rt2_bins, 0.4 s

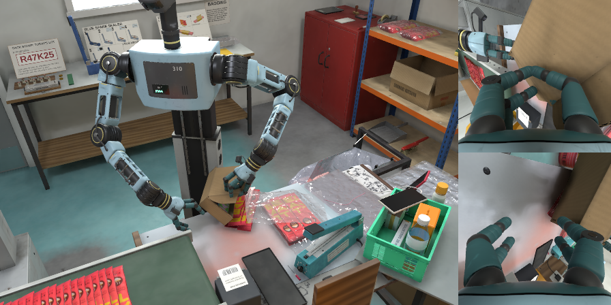R 330 99 74, -26 62 -74, -56 54 63, 69, tips 19 -43 131, 19 42 132, -19 43 131, -19 -43 131. L 256 233 162, 32 -58 -75, -48 58 -65, 0, tips 19 1 124, 19 -8 124, -19 -3 124, -19 12 130. Base. Camera 1362 506 1114, -81 -19 -56, -20 98 -5

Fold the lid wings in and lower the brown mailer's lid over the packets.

0 128 128 128 128 128 128 98 128 128 128 128 128 128 128 128 128 128 128 128 128 128 128 128 128 128 255 128 128 128 128 128 128 128 128 128 128 128 128 128 128 128
